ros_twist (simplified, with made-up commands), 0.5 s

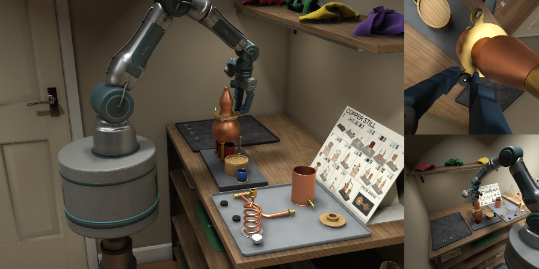R 557 186 227, -7 16 -98, -39 90 18, 24. Base. Camera -52 -1567 825, 23 90 -36, 97 -26 -2

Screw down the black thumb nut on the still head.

twist: {linear: {x: 0.006, y: 0.002, z: -0.002}, angular: {x: 0.01, y: 0.01, z: -0.41}}
gripper: {position: 0.040}
cmd_vel: {linear: {x: 0.000, y: 0.000}, angular: {z: 0.000}}
